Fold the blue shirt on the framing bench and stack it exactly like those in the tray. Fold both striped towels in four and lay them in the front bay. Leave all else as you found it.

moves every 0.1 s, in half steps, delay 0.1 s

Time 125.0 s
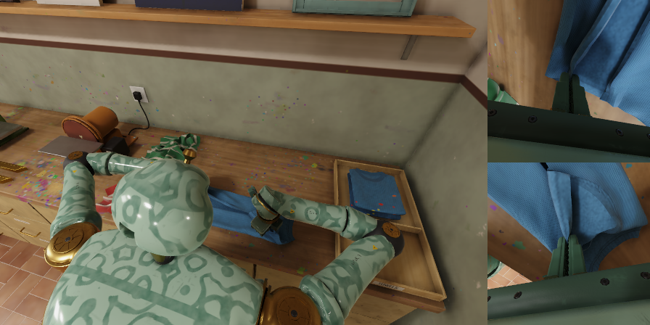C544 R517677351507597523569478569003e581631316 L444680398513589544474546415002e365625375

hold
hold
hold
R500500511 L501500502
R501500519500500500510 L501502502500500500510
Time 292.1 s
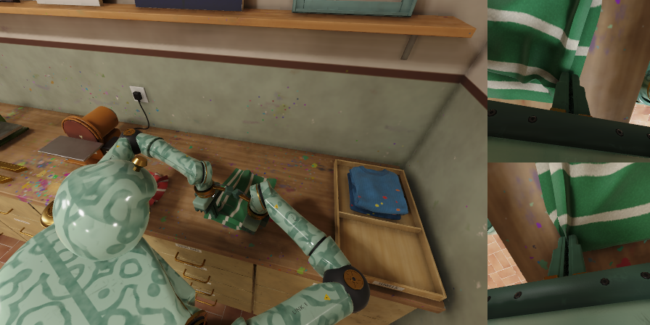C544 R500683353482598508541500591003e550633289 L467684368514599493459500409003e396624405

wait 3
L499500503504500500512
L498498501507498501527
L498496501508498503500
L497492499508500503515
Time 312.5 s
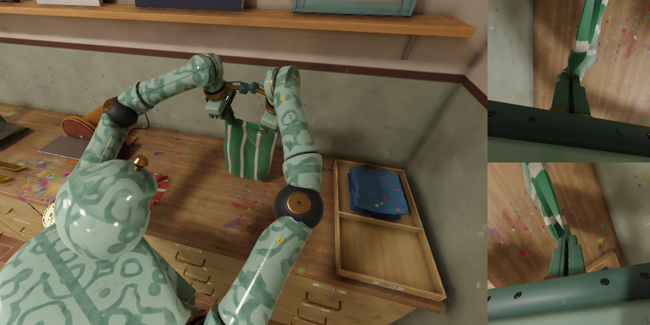C544 R518607397498591542545463581003e522590310 L485609413526592529466537414004e405587392

hold
hold
hold
hold
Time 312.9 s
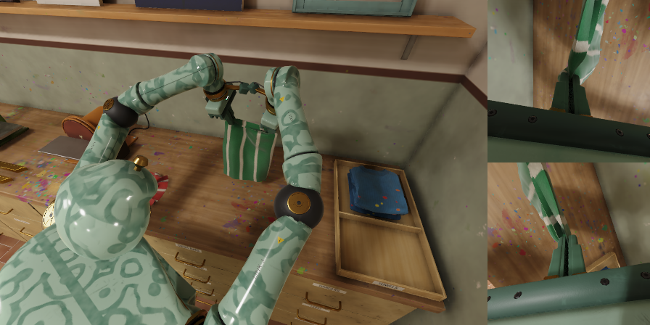C544 R518607397498591542545463581003e522590310 L485609413526592529466537414004e405587392

hold
hold
hold
hold
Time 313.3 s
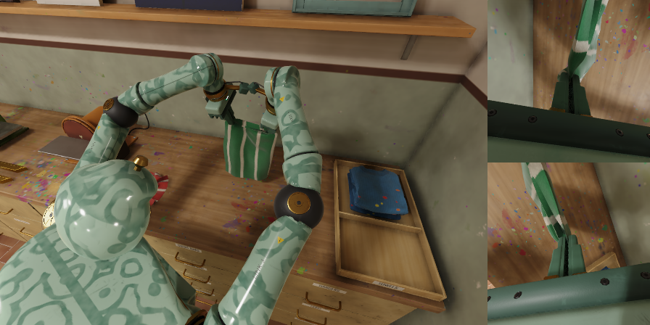C544 R518607397498591542545463581003e522590310 L485609413526592529466537414004e405587392

hold
hold
hold
hold
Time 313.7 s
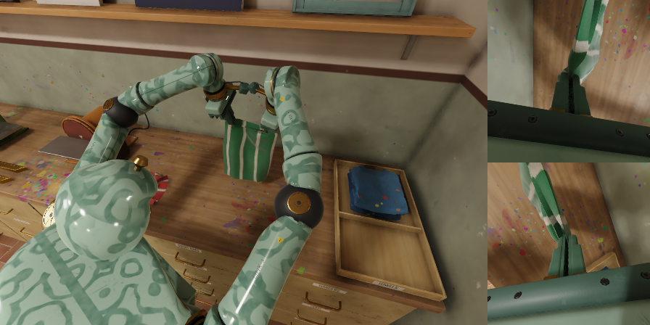C544 R518607397498591542545463581003e522590310 L485609413526592529466537414004e405587392

hold
hold
hold
hold
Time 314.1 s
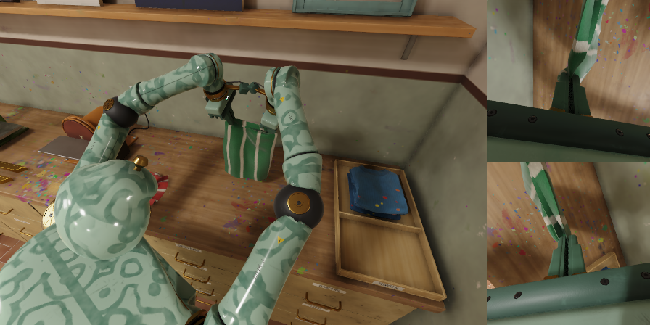C544 R518607397498591542545463581003e522590310 L485609413526592529466537414004e405587392

hold
hold
hold
hold
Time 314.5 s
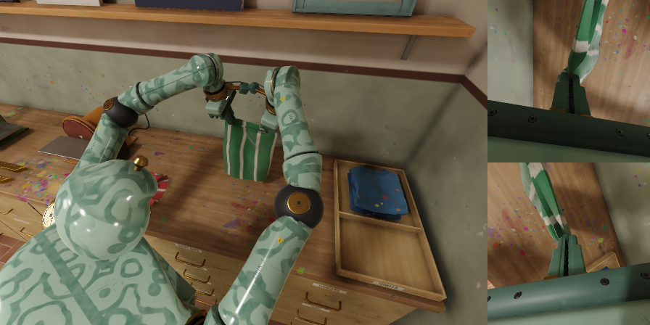C544 R518607397498591542545463581003e522590310 L485609413526592529466537414004e405587392

hold
hold
hold
hold
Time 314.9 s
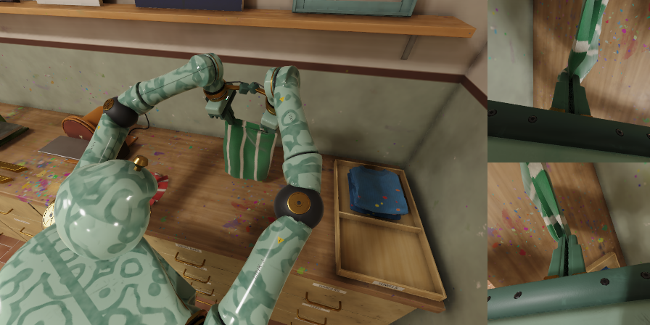C544 R518607397498591542545463581003e522590310 L485609413526592529466537414004e405587392

hold
hold
hold
hold
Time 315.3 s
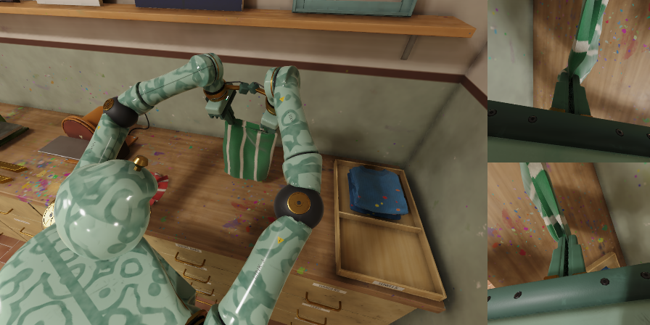C544 R518607397498591542545463581003e522590310 L485609413526592529466537414004e405587392

hold
hold
hold
hold
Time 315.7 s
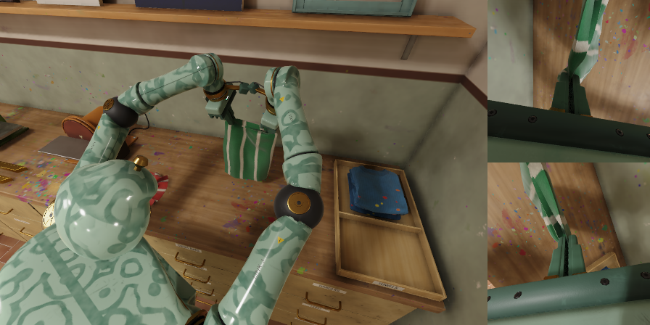C544 R518607397498591542545463581003e522590310 L485609413526592529466537414004e405587392

hold
R509500522507502497500 L508500520509498496500
R519500546517502493500 L518502543517494493500
R524502557520502490500 L521504556520494492500
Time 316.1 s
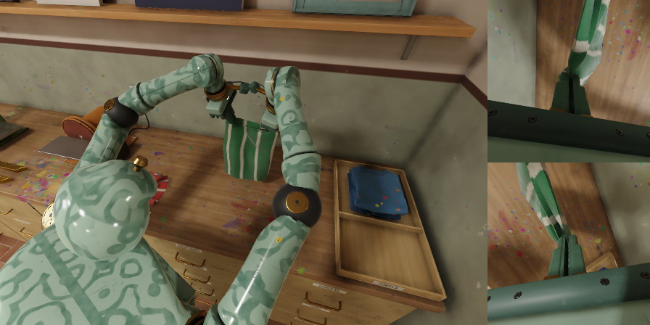C544 R519607400499589545545460580003e521590310 L486609415527591533467541415004e405587392

R525500557521502489500 L523502555521496489500
R525498555522502491500 L522500554523496488500
R523500551520502492500 L520502548521494489500
R511518526 L509520522511496495500
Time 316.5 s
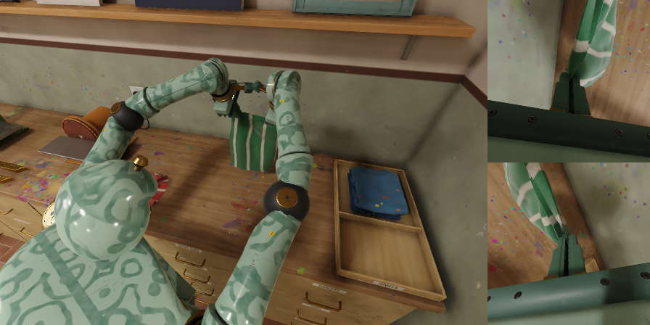C544 R524608411505583556543448574003e517593315 L490610426530584545472553420004e407591394

R498534496500500500500 L496536495500500500500
R493544477493498503500 L491544478493502503500
R489546472491498504500e538528487 L489546474491502504500
R484548467489498505500 L485548469489500505500
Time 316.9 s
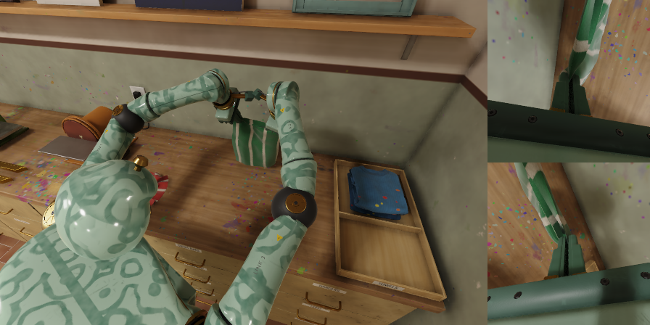C544 R525615412505582557543447573003e521597314 L491617426531583547473555420004e406595396

R484546461487498505500 L482546462487500505500
R482544456487496505500 L480542456485502506500
R481544454487496505500 L479542455485502506500
R482546456485496506500 L480544456486502508500
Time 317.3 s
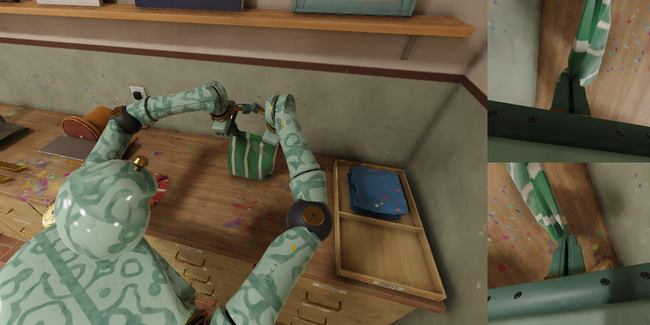C544 R521625404502586550543454578003e529602310 L487627418528588539471546416004e403597398

R482546457485498506500 L481546458486502508500
R482546456485498506500 L481546458487502505500
R479544455485496506500 L480544456487502505500
R480542456485496506500 L480542456485502506500
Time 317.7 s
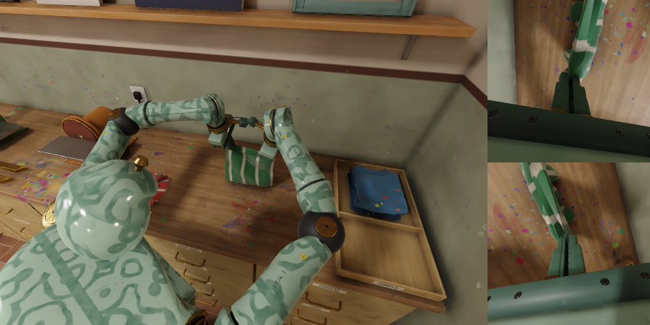C544 R518635395497591542543464583003e535606306 L483637410525592530468537413004e400600400

R482542456487498505500 L482542456485502506500
R480538452487498505500 L481538454485502506500
R479530448487496505500 L478530451487502505500
R479526448485496506500 L477524449488502507500
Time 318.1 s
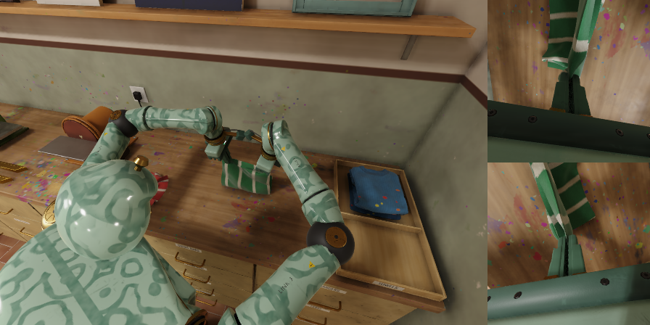C544 R514643386493594533543473586003e540610302 L480645401522595520466527410004e398602401

R479526448487496505500 L477524449488502507500
R479526448487498505500 L477526449487502505500
R479526448487498505500 L477526449487502505500
R479524448487498505500 L477526449487500505500
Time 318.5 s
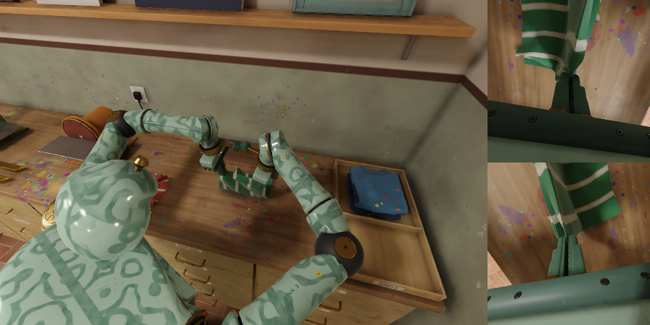C544 R509649375489596525542482589003e543612298 L475651390518598512464518409004e396603402

R479524448487496505500 L479524448487502505500
R479518448487496505500 L479518448485502506500
R476512447485498506500 L476512447486502508500
R478508446485498506500 L474508448486502508500
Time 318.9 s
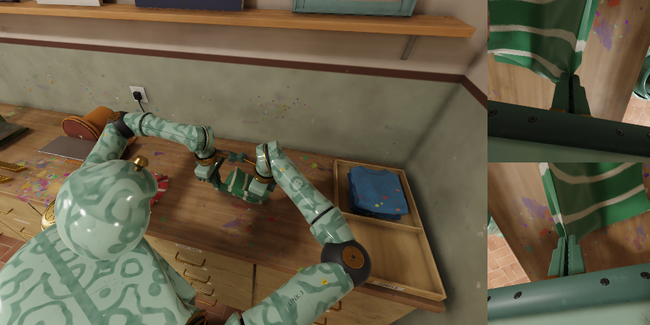C544 R505653365485598516540491591003e546614294 L471655379515599503462508408004e395605402

R477508445485496506500 L476508447487502505500
R477508445485496506500 L478508446487502505500
R478508446485496506500 L475508445485502506500
R478508446487496505500e508516488 L475506445485502506500
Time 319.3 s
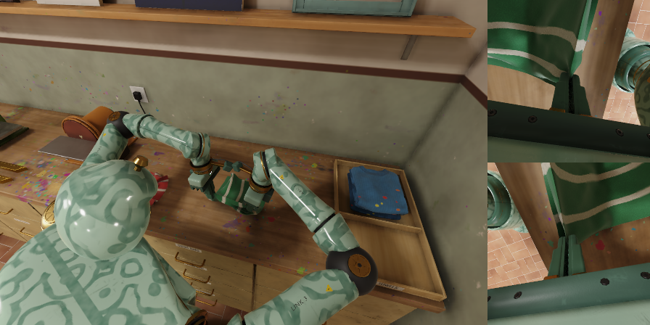C544 R500655354480598506538502592003e548615291 L466657368510599494461498408004e395604402

R479506448487498505500 L477506449485502506500
R486504467 L484504467
R495500487
hold
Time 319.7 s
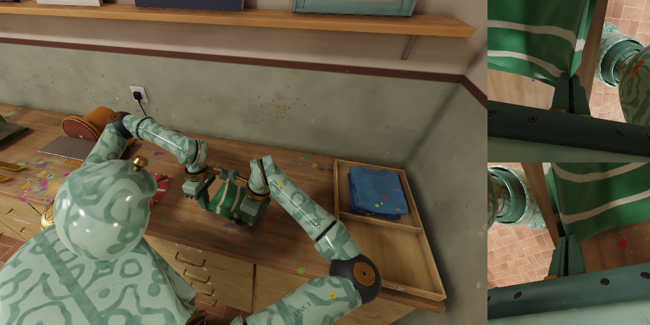C544 R497657346477597499537509592003e550618289 L463659360507599486460490409003e395605402

hold
hold
hold
R509496527500498500500 L507494523500498500500
R518492553500496500500 L515488548500496500500
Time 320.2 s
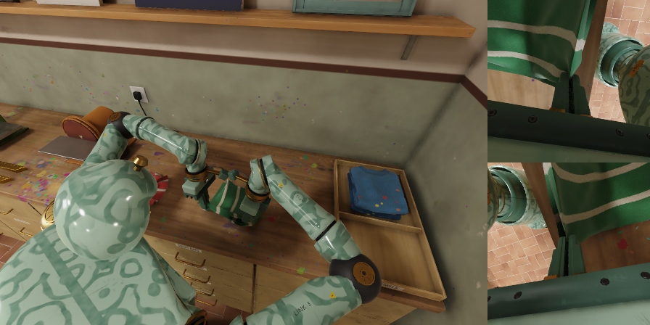C544 R497656346477597499537510592003e550618289 L463659360507599486460490409003e395605402

R521490567500494500500 L519486561500494500500
R522492564499494498500 L518488560
R521500556 L518498553498498501500
R518512549498498501500 L515508548496500502500
